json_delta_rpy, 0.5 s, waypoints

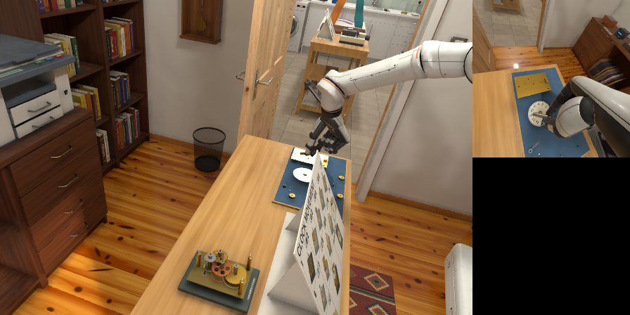R 626 -371 938, 31 16 -94, -53 -79 -32, 0, tips 22 51 177, 23 78 179, 9 64 90, -14 61 80, -31 59 72. Base. Camera 445 685 1537, 35 -77 -54, -87 -47 10

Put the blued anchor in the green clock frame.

{"arm": {"position": {"x": 66.0, "y": 100.7, "z": 15.3}, "rotation": {"roll": -10.5, "pitch": 9.1, "yaw": 30.1}, "thumb": {"thumb_x": 0.6, "thumb_y": 7.7, "thumb_z": -2.2}, "index": {"index_x": 1.3, "index_y": -8.0, "index_z": -2.5}, "middle": {"middle_x": 0.0, "middle_y": -0.1, "middle_z": -0.3}, "ring": {"ring_x": -0.2, "ring_y": 0.4, "ring_z": -0.4}, "little": {"little_x": 0.6, "little_y": 0.0, "little_z": 0.0}}}
